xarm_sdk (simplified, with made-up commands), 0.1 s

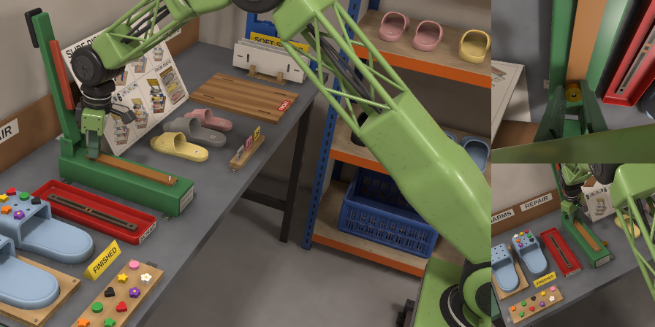R 986 -52 70, 8 4 -100, -43 90 0, 24. Camera 259 909 834, 28 -79 -54, -92 -39 10
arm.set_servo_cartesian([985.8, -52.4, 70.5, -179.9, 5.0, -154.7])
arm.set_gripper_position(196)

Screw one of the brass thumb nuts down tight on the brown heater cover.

arm.set_servo_cartesian([985.4, -50.9, 70.5, -179.9, 5.0, -174.2])
arm.set_gripper_position(1)
